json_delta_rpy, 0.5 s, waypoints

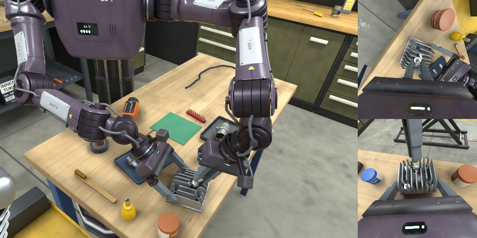R 524 248 33, 28 69 -67, 93 -38 0, 99. L 547 305 78, -16 -39 -90, 0 -92 40, 17. Base. Camera 968 176 588, -79 10 -60, 8 99 7

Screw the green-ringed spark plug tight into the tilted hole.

{"right": {"position": {"x": 0.0, "y": 0.2, "z": -0.1}, "rotation": {"roll": -0.1, "pitch": 0.1, "yaw": 0.0}, "grip": 0.81}, "left": {"position": {"x": -0.2, "y": -0.1, "z": -0.7}, "rotation": {"roll": 19.6, "pitch": 15.5, "yaw": 58.9}}, "base": {"forward": 0.0, "left": -0.1, "turn_left": 0.0}}
